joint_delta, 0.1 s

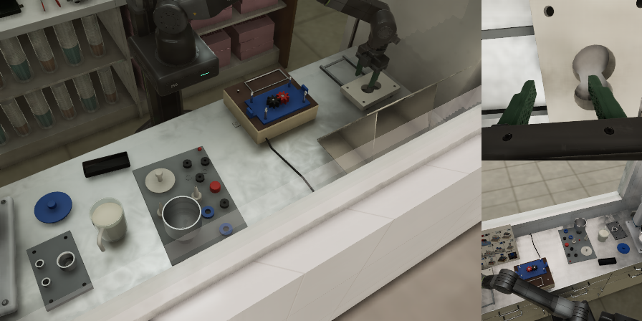R joints -54 69 40 0 72 -38, 526 541 49, 0 0 -100, 100 3 0, 61. Torso joints 491. Base. Camera 1283 -503 1099, -50 34 -80, 52 85 3

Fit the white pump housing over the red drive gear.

R500506501500492500500 B500500500
